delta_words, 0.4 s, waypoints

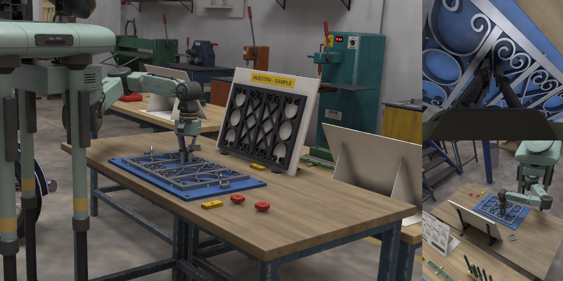R -66 487 1867, 1 100 0, 96 -1 -29, 8. Base. Camera 1359, 1 22 98, 100 -4 0

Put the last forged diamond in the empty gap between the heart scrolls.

R up 5 tipaway 0 open 10 B500500500
